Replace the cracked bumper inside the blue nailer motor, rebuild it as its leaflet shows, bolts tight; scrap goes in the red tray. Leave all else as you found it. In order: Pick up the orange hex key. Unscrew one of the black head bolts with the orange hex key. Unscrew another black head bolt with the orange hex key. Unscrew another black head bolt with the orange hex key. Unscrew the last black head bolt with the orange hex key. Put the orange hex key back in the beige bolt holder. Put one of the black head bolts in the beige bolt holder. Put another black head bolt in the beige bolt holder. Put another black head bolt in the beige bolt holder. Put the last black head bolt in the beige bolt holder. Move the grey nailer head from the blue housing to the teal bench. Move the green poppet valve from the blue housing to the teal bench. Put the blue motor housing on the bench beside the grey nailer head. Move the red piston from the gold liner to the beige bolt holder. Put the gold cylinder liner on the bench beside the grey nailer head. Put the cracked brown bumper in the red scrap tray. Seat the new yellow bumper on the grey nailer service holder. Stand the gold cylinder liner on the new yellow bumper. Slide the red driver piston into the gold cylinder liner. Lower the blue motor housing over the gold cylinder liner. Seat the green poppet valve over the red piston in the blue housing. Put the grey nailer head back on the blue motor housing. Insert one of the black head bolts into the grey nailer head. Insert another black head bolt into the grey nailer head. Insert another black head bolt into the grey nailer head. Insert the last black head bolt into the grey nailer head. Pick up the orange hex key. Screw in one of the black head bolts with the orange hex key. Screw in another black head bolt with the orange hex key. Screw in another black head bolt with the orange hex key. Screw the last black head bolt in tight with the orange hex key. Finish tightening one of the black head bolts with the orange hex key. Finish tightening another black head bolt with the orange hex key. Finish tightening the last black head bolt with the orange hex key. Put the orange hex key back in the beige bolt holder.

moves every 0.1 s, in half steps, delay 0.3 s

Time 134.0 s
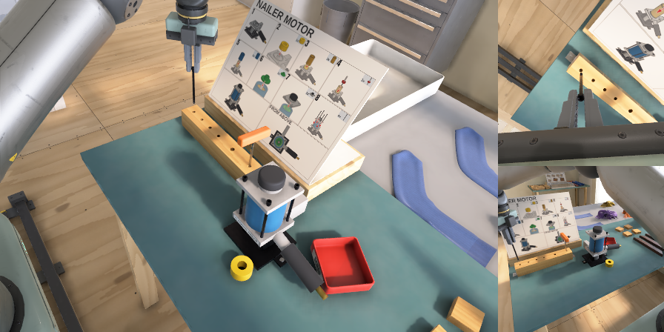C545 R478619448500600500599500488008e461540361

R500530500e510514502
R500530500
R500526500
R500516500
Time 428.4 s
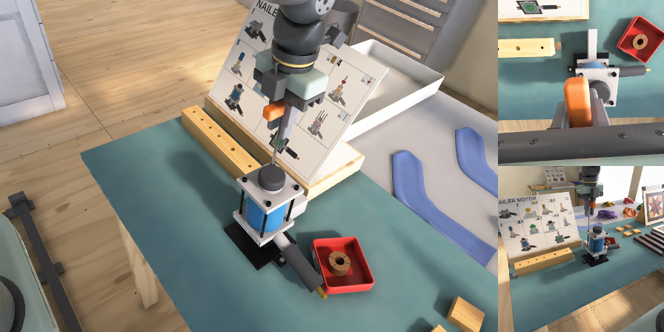C545 R524598369500600500566500425019e454506322

R487544550500502500500
R486566562500504500500
R482572566500506500500
R482576568
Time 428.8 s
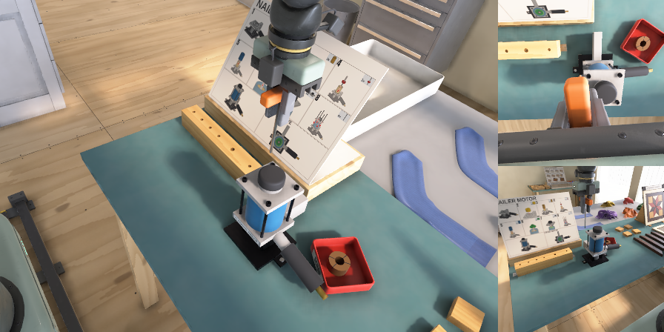C545 R522597375500600500566500424019e454507323

R484578566500504500500
R486576560500504500500
R487570548
R493556528502502500500
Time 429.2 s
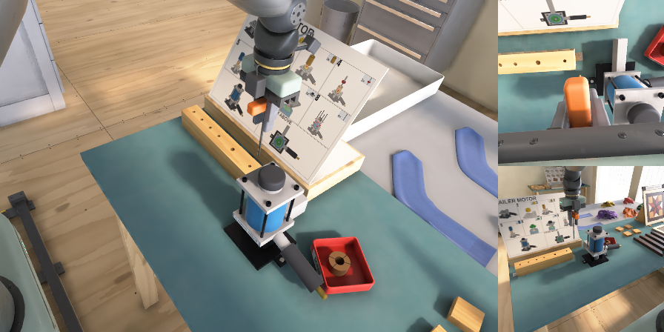C545 R518614389500600499563500422019e458513334

R496536510
R498516502
R500504500
R500500500
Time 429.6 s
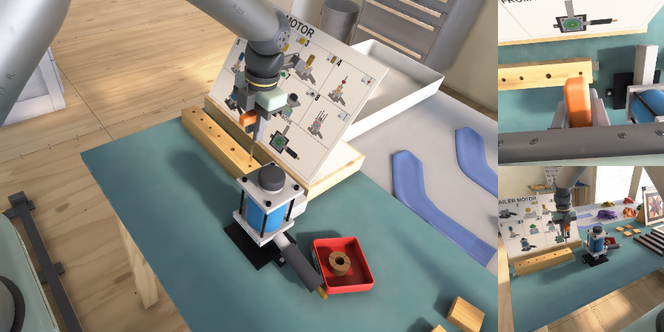C545 R516628398500600500561500421019e461522343

hold
R500500500
R500506498
R500512498
R500514498
R500512500
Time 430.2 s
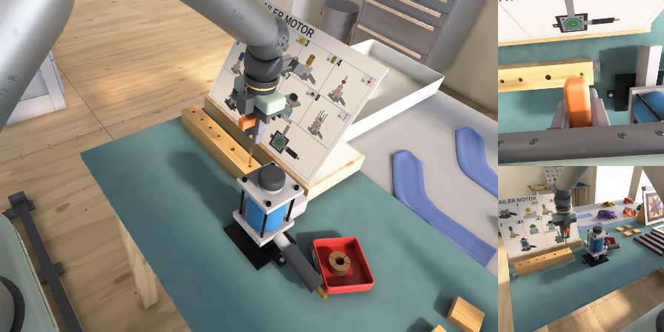C545 R516629398500600500561500421019e462522343

R500506500
hold
hold
R500512500
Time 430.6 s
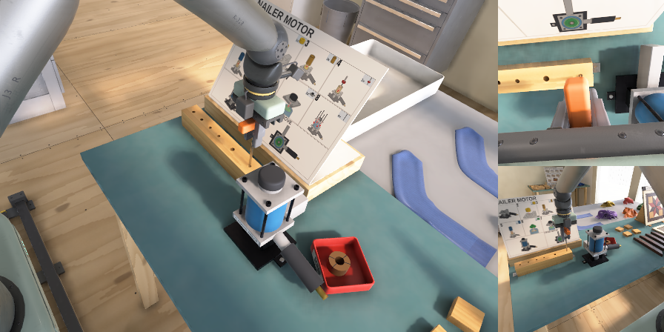C545 R516632398500600500561500421019e463523344

R500528500
R500542500
R500546500
R500536500
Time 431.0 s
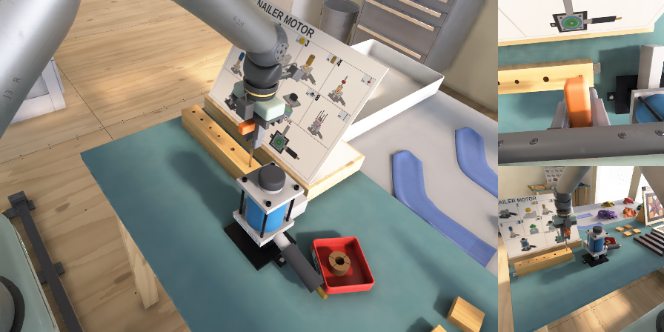C545 R516633398500600500561500421019e463524344

R500522500500500500525
R500510500
hold
hold
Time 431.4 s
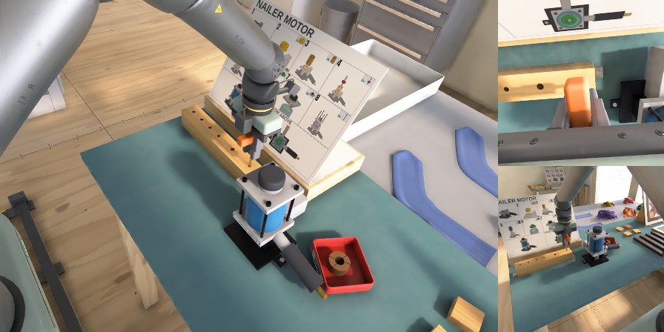C545 R516642398500600500561500421019e465528347

R500496500
R500486500
R500468500
R500440500
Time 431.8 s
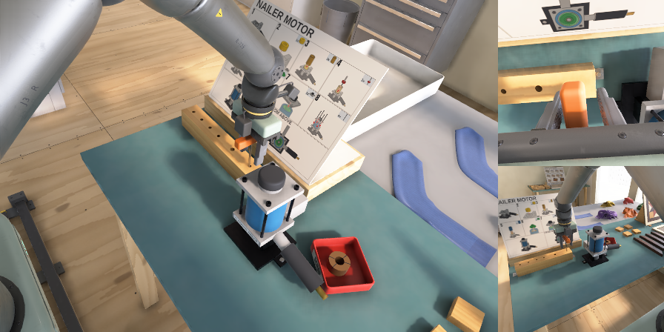C545 R516643398500600500561500421044e466529347

R500416500
R496400496
R490398490500500500536
R473410473
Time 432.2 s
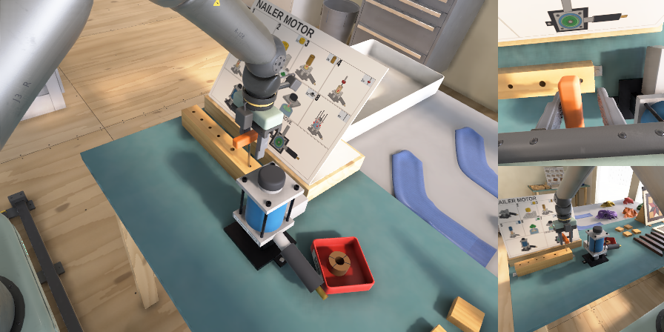C545 R516636398500600500561500421044e464525345

R455426453
R444440441
R444454441
R457470455
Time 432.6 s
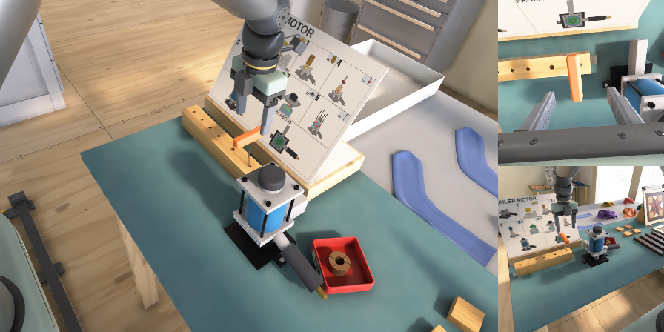C545 R513614395500600500561500421080e456515337

R473482471
R488494486
hold
hold
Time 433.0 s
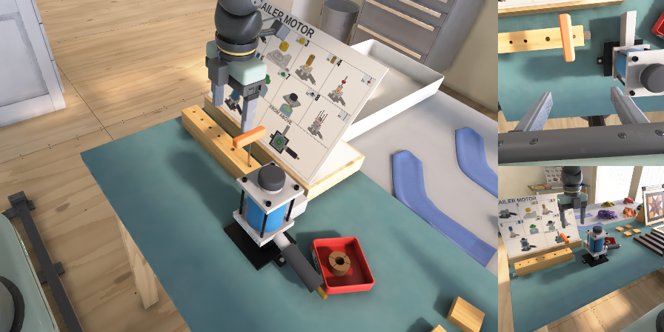C545 R502604383500600500561500421080e446504325

hold
hold
hold
hold
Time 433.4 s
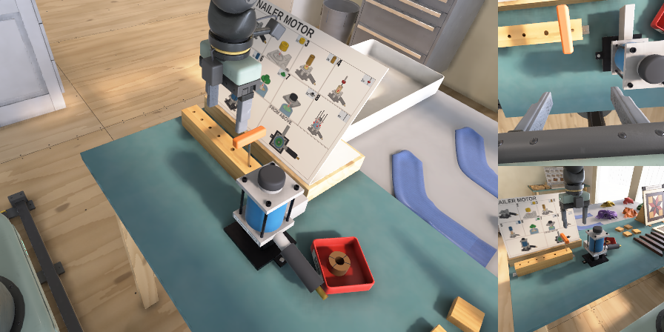C545 R500603381500600500561500421080e444503324

hold
hold
hold
hold
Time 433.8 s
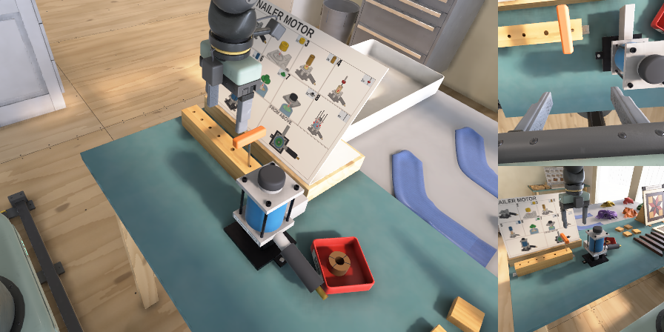C545 R500603381500600500561500421080e444503324

hold
hold
hold
hold
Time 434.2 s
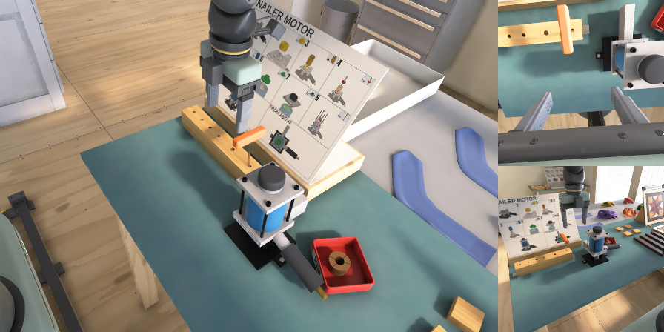C545 R500603381500600500561500421080e444503324

done
